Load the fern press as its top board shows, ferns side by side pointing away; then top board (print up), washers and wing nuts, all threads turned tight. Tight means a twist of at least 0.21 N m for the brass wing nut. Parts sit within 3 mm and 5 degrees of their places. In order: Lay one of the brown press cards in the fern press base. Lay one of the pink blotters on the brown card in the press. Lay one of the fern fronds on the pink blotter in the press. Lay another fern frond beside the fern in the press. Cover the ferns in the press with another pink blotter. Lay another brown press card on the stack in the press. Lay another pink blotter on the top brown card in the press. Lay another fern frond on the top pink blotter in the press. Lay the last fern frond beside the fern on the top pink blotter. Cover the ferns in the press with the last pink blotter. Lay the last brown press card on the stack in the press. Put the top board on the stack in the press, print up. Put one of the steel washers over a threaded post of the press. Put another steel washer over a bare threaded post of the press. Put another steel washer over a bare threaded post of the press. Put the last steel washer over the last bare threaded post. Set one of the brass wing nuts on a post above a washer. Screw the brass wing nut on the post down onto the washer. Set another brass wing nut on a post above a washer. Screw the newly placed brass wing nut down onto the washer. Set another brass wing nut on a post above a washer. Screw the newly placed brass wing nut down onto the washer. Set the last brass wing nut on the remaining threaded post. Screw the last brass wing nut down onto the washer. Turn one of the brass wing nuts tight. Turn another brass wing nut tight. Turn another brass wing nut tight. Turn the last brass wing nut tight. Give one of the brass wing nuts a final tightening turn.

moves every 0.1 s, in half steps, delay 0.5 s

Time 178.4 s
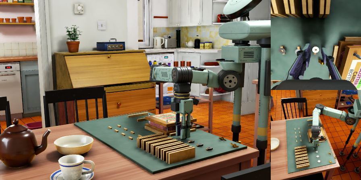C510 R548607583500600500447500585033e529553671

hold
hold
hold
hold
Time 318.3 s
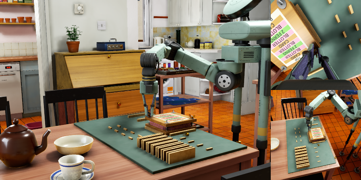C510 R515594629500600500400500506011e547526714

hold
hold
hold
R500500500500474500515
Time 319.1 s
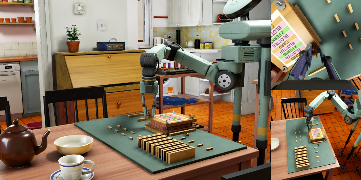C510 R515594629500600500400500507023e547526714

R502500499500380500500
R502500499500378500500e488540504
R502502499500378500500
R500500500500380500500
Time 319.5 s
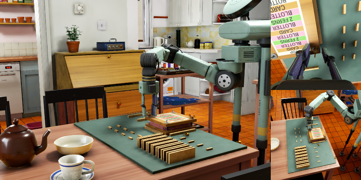C510 R515594630500600500411500455038e546530715

R500500500500380500500
R500500500501380502500
R500500500501378502500
R501500502500380500500
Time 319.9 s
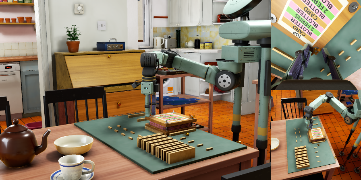C510 R515594629500600500475500403038e543537715

R500500500500380500500
R500500500500380500500e500500500
R500500500500378500500
R501500502500380500500
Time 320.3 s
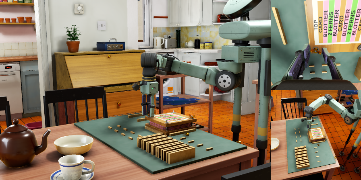C510 R515594629500600500556501417038e541544715

R500502500500380500500e498508497
R500500500501380502500e504486502
R498498501501378502500
R500500503500380500500
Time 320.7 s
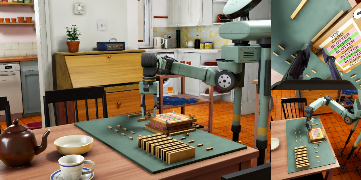C510 R515594629500600500599500487038e541547715

R500502500502380499500e501496502
R500500500501380502500e503488500
R500498500501376502500
R499502498500378500500e496514498
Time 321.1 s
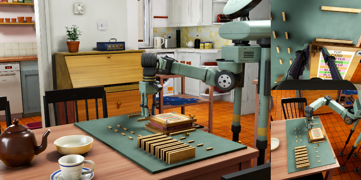C510 R516594629499600500575501566038e541547715

R497502500502378499500e500492497
R498498501502378499500
R500498500500380500500
R500500497500406500500
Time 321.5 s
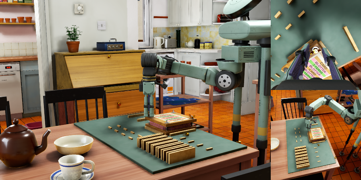C510 R516594630499600500500500600038e541547716

R500502500500448500500
R500500500
hold
hold
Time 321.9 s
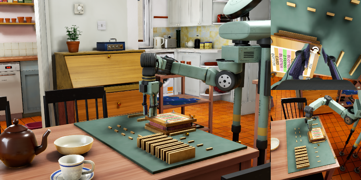C510 R515594630501600500425500566038e541547715

R500500500501500502483
hold
R500500500500500500500
hold
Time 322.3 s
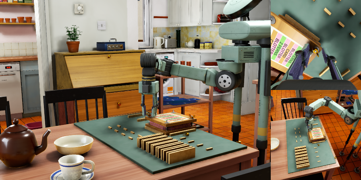C510 R515594630501600500407501538038e540550715

hold
hold
R500500500500526500479
R500500500500572500500
R500500500500606500500
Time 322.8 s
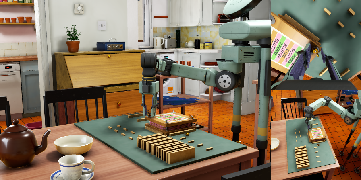C510 R515594630500600500407500538026e540550715

R500500503500618500500
R501500502500622500500e511464505
R500500500500624500500
R500500500498622501500
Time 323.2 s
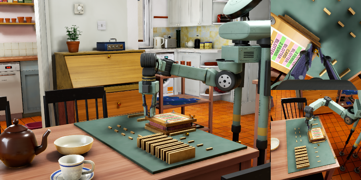C510 R515594630501600500410500543020e540550715

R502500499498624501500
R502500499498622501500
R502500499498624501500
R502500499498622501500
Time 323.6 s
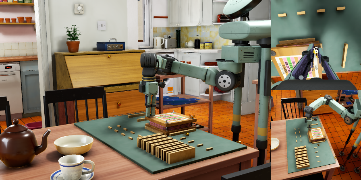C510 R515594630500600500466500594012e541544715

R502500499498622501500e504486499
R502500499498620501500e502494499
R500500497500620500500e500500500
R499500498500622500500e497506500
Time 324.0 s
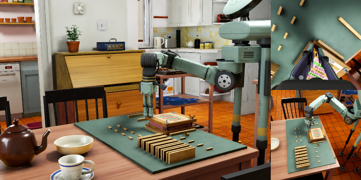C510 R515594630500600500549500587011e543537716

R499500498498620501500
R499500498498620501500e500504503
R499500498500622500500e500500500
R499500498500620500500e502494499
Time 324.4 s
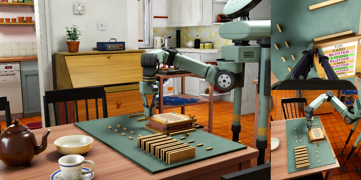C510 R516594630500600500598500521011e545533715

R500500500500622500500e500500500
R500500500500620500500e500498500
R500500500500624500500e498504501
R500500500500624500500e500500500
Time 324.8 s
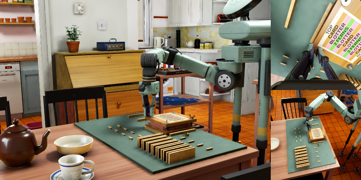C510 R516594629500600500586500449011e545533715

R500500500500624500500e500502500
R500500500500622500500e498506501
R500500500500622500500
R500500500500620500500
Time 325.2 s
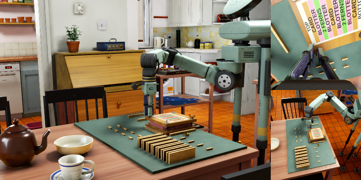C510 R515595629500600500508500400011e545533715

R501500502500620500500e512466496
R501500502500594500500
R501500502500550500500
hold
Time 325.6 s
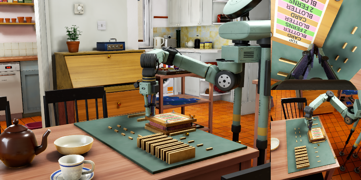C510 R515595629500600500430500429011e544534715

hold
hold
R500500500500500500512
hold
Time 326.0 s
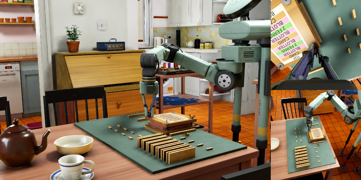C510 R515595629500600500400500500011e546528714

hold
hold
hold
hold
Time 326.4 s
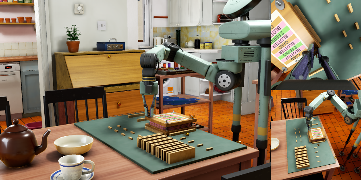C510 R515595629500600500400500507011e547528714

R500500500500474500515
R500500500500428500500
R500500500500394500500
R502500499500380500500
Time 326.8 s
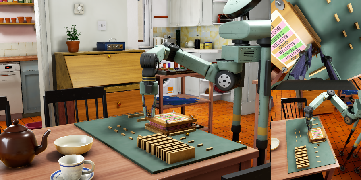C510 R515595629500600500400500507023e547528714

R502500499500380500500e487540502
R502500499500378500500
R499500498500378500500
R500500500501378502500
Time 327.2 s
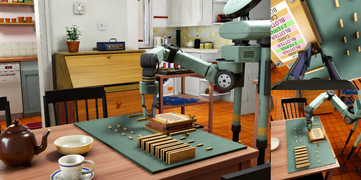C510 R515595629500600500403500476031e546529715

R500500500501380502500
R502500499500380500500
R500500500500378500500e489534495
R501500502500380500500
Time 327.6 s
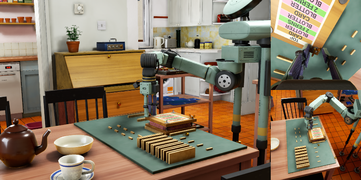C510 R515594629500600500454500411038e543537715

R500500500501378502500
R500500500501378502500e501498502
R500500500502380499500
R500500503502380499500
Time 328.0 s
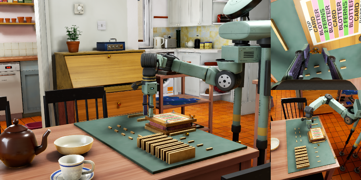C510 R515594629500600500537500407038e542543715

R500500500500378500500e498510501
R501500502500378500500e505486504
R501498502500380500500
R498500501500380500500
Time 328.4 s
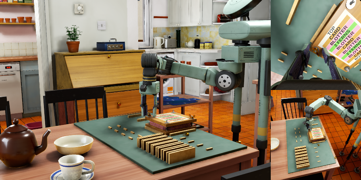C510 R516594629499600500594501466038e541547715

R497502500500378500500e499502498
R500500500501380502500e503486500
R500498500501380502500
R500500500500378500500
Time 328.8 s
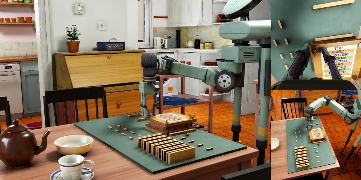C510 R516594630500600500587500549038e541547715

R497502500500376500500e502492499
R500500500500380500500
R500498500500382500500
R500500500502376499500
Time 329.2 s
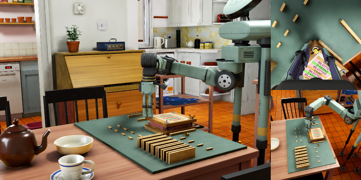C510 R516594630500600500521500598038e541547715

R497500500501404502500
R500498500501448502500
hold
hold
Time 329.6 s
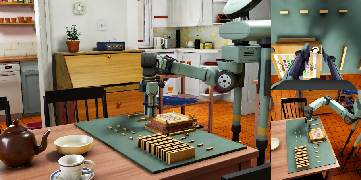C510 R515594630500600500440500580038e541547716

hold
R500500500500500500483
hold
hold
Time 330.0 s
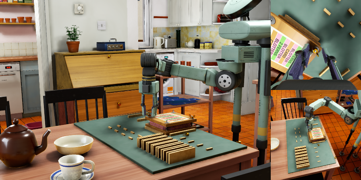C510 R515594630500600500407500537038e540551715

hold
hold
hold
R500500500500526500479
R500502500500570500500
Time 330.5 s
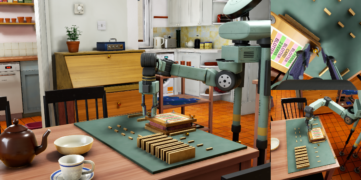C510 R515594630500600500407500537031e540550715

R500500500500608500500
R498500501500620500500
R500500500497622500500
R500500500498620501500
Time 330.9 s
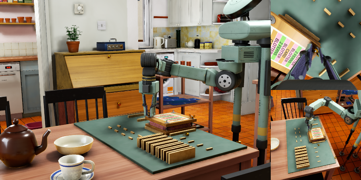C510 R515594630500600500407500537021e540551715

R500500500500620500500
R500500500500622500500
R502500499498622501500e513460501
R502500499498620501500
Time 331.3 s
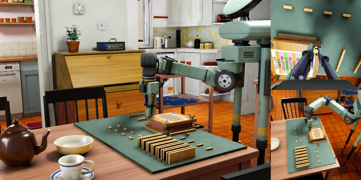C510 R515594630500600500447500585012e541547715

R502500499498622501500
R502500499498622501500
R500500500498622501500e503494500
R500500500498622501500
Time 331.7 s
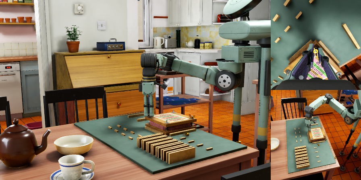C510 R515594630500600500529500596011e542541716

R499500498498620501500e498504501
R499500498500622500500e497504500
R499500498500622500500
R499500498500620500500e500502500
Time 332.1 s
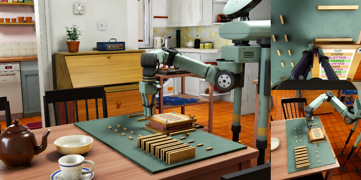C510 R516594630500600500591500542011e545533715

R500500500500622500500e500502500
R500500500500622500500e500500500
R500500500500622500500e500498500
R500500500500620500500e500498500
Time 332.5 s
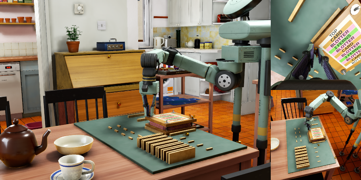C510 R516594629500600500591500459011e544534715

R500500500500620500500e496512501
R500500500500620500500
R500500500500622500500e500500500
R500500500500624500500e500502500
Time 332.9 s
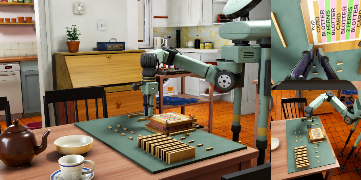C510 R515594629500600500529500404011e545533715

R500500500500622500500
R500500500500622500500
R500500500500596500500
R500500500500550500500e504488499
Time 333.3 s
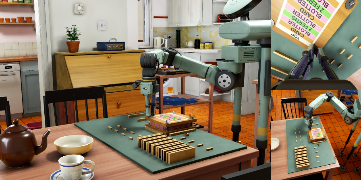C510 R515594629500600500448500415011e544534715

hold
hold
hold
R500500500500500500512
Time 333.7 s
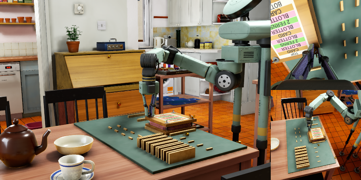C510 R515595629500600500401500484011e546531715

hold
hold
hold
R500500500500474500515
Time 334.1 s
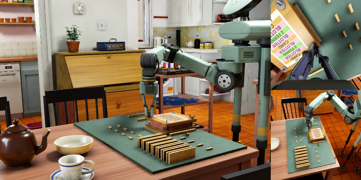C510 R515595629500600500400500506011e546529714

R500500500500430500500
R500500500500394500500
R500500500500380500500
R502500499500378500500e486540500
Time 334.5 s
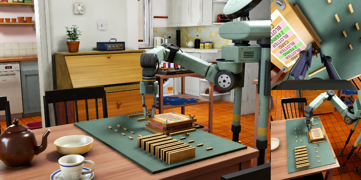C510 R515595629500600500400500506023e546529714

R500500497501378502500
R500502500501378502500
R500500500501380502500
R500500500502380499500
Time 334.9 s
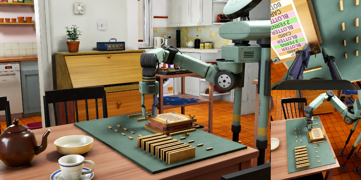C510 R515594629500600500406500465038e545533715

R500500500502378499500
R502500499500378500500e492534499
R501500502500380500500
R501500502500380500500e498510501
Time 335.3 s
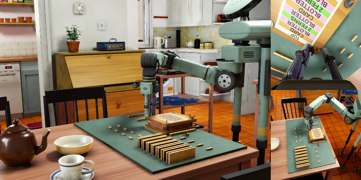C510 R515595629500600500465500406038e542540715

R500500500500378500500e502494503
R500500500500380500500
R500502500500378500500
R500502500500378500500e502496503
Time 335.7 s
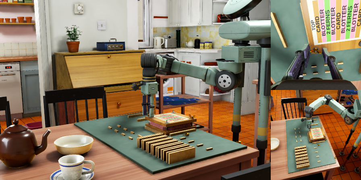C510 R515594629500600500547500412038e541546715

R500500503501378502500
R500498503501380502500e500500500
R500500500500380500500
R500500500500378500500e503490500
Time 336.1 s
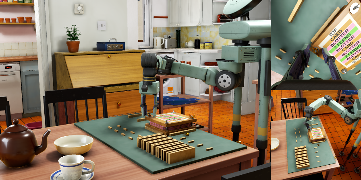C510 R516594629500600500594500466038e541547715

R500500500500378500500
R498500501501380502500
R499500498500380500500e497506495
R500500500500378500500e503486500
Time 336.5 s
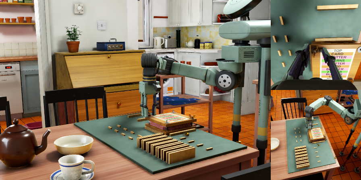C510 R516595630500600500581500558038e541548716

R500498500501378502500
R498500501501378502500
R499502498500380500500
R499500498502406499500
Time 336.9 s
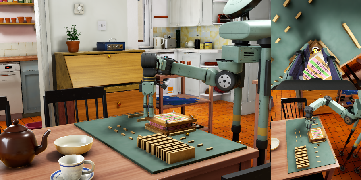C510 R516595630500600499510501600038e541549716

R500500500500450500500
hold
hold
hold
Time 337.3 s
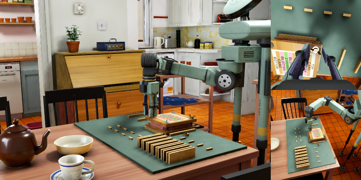C510 R515594630500600500431500572038e540549715

R500500500500500500483
hold
hold
hold
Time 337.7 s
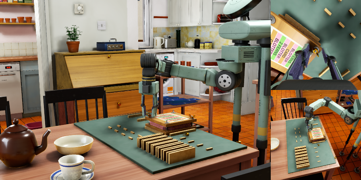C510 R515595630500600499407501537038e540551715

hold
hold
R500500500500526500479
R500500500500572500500
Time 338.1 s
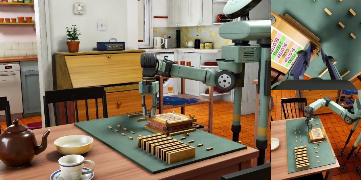C510 R515595630500600499407500537026e540551715

R498500501500608500500
R498500501500620500500
R500500503500624500500
R501500502500624500500
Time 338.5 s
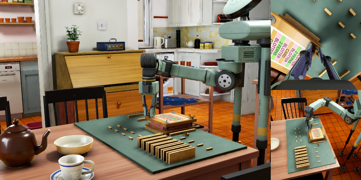C510 R515595630500600499407501537021e540551715

R500498500499608498500
R500498500499576498500
R500498500498552501500
R500498500498542501500
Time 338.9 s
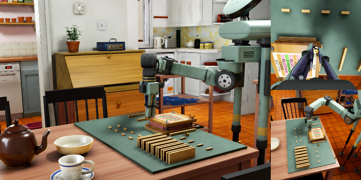C510 R515595629500600500445500584013e541548715

R500498500498540501500
R500498500498542501500
R500498500498542501500
R500498500498542501500
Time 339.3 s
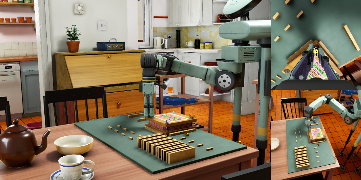C510 R515595630500600500519500598011e542543716

R500498500498540501500
R500498500498542501500
R500498500498542501500
R500500500498542501500
